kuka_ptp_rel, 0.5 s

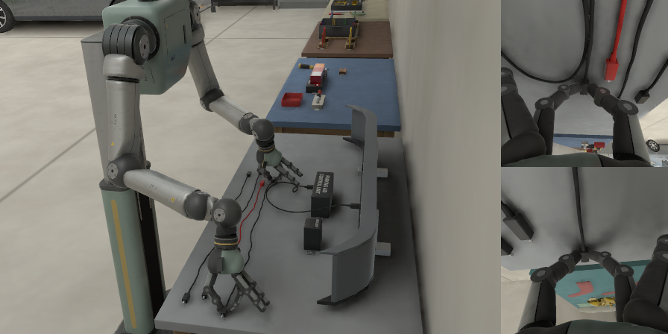R joints -4 20 22 86 -7 -81 -14, 419 -587 20, 3 -36 -93, 100 1 2, 8, tips 0 -14 144, 23 101 131, 0 12 146, -23 100 132. L joints 7 18 -46 100 3 -103 33, 404 147 21, 6 34 -94, -99 15 -1, 7, tips 0 13 144, 23 -100 131, 0 -12 145, -23 -100 131. Torso joints 938. Base. Camera 754 -1608 896, -22 88 -42, 97 22 -4

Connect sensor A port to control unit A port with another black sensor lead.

R: PTP_REL {A1 -0.13, A2 -0.72, A3 2.33, A4 4.51, A5 -1.12, A6 -4.14, A7 -1.14}
R: GRIP(0.0)
R: SET_thumb({thumb_x 0.0, thumb_y 9.8, thumb_z -7.9})
R: SET_index({index_x 0.0, index_y -9.3, index_z 7.0})
R: SET_middle({middle_x 0.0, middle_y -11.2, middle_z -15.1})
R: SET_ring({ring_x 0.0, ring_y -12.0, ring_z 7.6})
L: PTP_REL {A1 -3.07, A2 -1.14, A3 6.00, A4 5.74, A5 0.18, A6 -2.39, A7 -5.11}
L: GRIP(0.0)
L: SET_thumb({thumb_x 0.0, thumb_y -4.7, thumb_z -5.1})
L: SET_index({index_x 0.0, index_y 8.9, index_z 6.3})
L: SET_middle({middle_x 0.0, middle_y 6.5, middle_z -8.2})
L: SET_ring({ring_x 0.0, ring_y 8.9, ring_z 6.3})
